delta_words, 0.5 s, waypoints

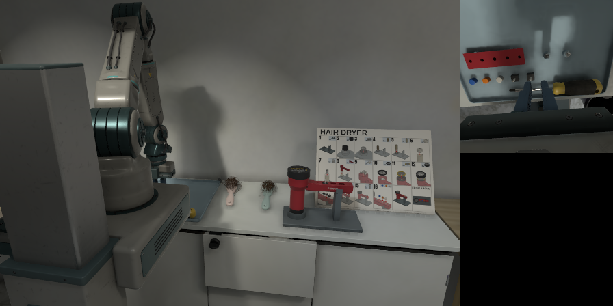R -257 488 1051, 0 100 1, 98 0 -18, 16. Base. Camera 557, -1 31 95, 100 2 0

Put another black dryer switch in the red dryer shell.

R left 12 down 8 away 1 tipaway 0 B500500500
